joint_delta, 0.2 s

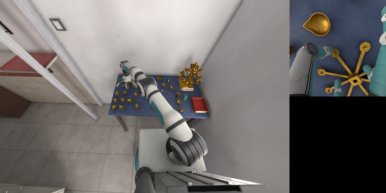R joints -28 80 33 5 73 34, 686 358 35, -12 2 -99, 98 -12 -13, 102, tips 0 -31 147, 110 -36 130, 43 59 147, -43 59 147, -111 -36 129. Torso joints 692. Base. Camera 14 188 845, 55 -1 -84, -1 -100 0

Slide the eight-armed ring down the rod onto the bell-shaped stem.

R500522476500503500501t500501500i501499499m500500500r500500500l499500499 B500500500
